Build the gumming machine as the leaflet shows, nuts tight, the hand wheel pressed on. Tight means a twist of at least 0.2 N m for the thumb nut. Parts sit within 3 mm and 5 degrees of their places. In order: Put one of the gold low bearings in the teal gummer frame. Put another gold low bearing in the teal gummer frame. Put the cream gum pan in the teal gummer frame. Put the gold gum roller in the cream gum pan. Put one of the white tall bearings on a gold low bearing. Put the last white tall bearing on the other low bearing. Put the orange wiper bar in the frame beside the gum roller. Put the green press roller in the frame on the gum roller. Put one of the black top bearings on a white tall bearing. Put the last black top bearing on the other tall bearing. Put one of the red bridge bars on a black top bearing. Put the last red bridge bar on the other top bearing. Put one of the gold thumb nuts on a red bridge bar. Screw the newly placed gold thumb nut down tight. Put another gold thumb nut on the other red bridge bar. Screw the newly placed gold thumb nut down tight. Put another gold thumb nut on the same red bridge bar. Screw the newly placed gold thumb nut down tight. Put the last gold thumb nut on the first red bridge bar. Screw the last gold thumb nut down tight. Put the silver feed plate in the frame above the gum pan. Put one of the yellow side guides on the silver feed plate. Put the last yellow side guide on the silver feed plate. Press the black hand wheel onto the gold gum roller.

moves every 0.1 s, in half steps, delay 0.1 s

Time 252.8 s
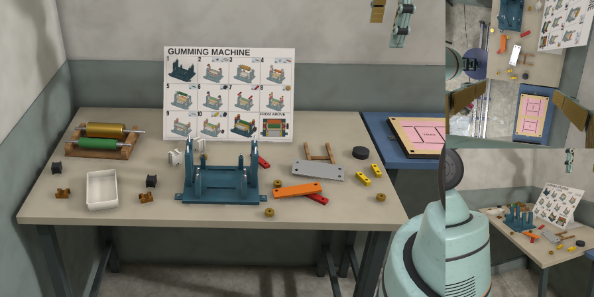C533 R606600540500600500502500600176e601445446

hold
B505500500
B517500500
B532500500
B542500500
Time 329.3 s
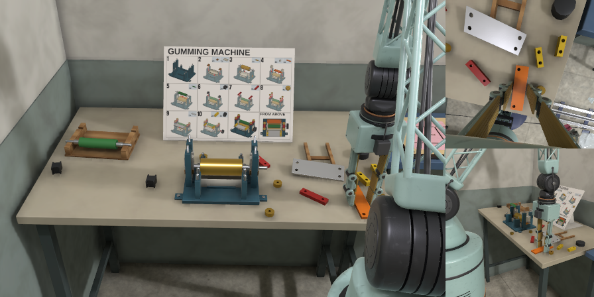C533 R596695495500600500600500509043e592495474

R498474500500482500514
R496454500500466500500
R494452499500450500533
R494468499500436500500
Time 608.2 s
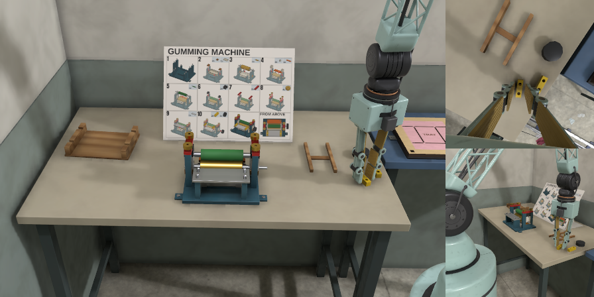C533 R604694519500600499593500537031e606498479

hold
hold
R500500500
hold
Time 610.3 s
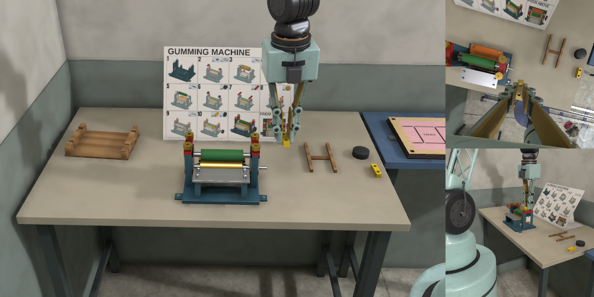C533 R538653503503600501600497508015e576479437

R410508478498512506500
R441522487498508506500
R470542493
R490558499499502506500
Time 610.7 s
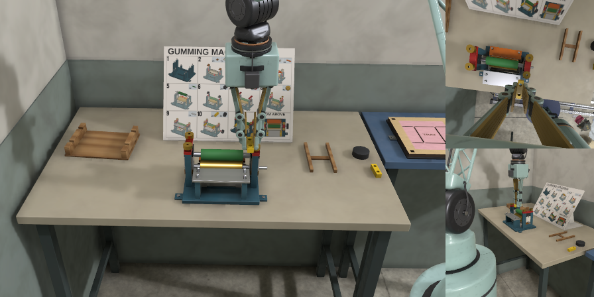C533 R518655499503600501600497499015e565482437

R498564500
R500552500500500502500
R500532500
R502516500
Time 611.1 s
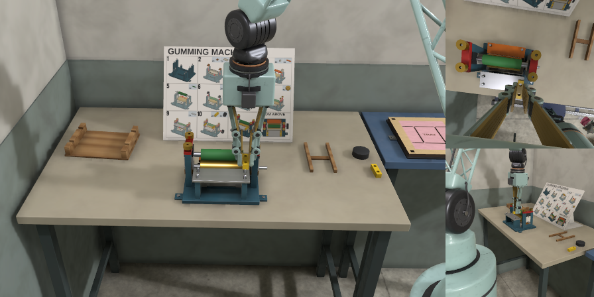C533 R517668498500600500600500498015e560487444

R500508500
R500504500
hold
R500502500
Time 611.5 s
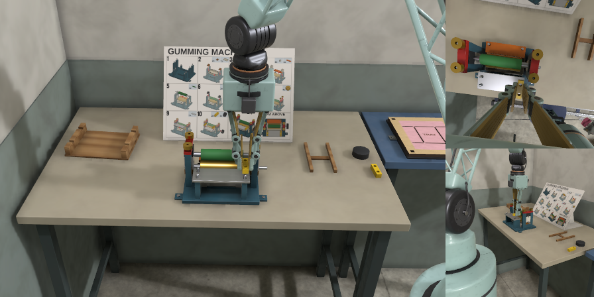C533 R517670498500600500600500498015e558488446

hold
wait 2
R498502500
R498506500
R498510500
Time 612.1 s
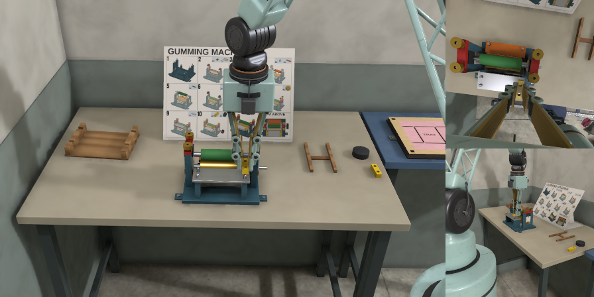C533 R517670498500600500600500498015e558488446

R500510500
R502510500
R502510500
R500512500
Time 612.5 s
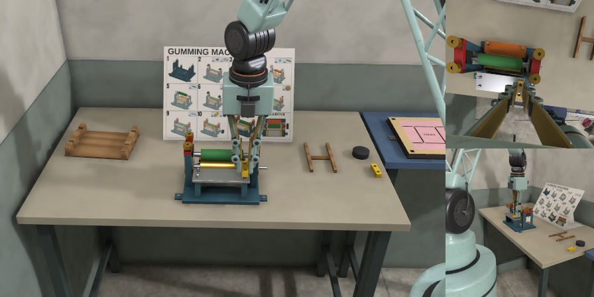C533 R517673498500600500600500498015e557489447

R500512500
R500510500
R500510500
R500508500
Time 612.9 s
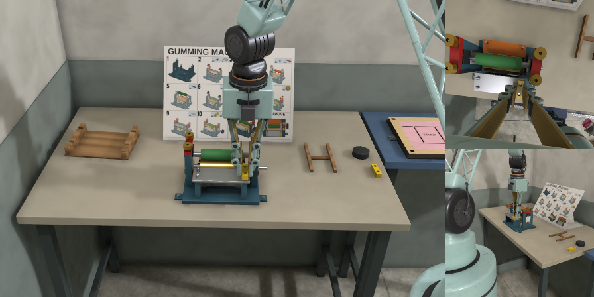C533 R517675498500600500600500498015e556491449

hold
R500502500
hold
hold
R500502500500500500510
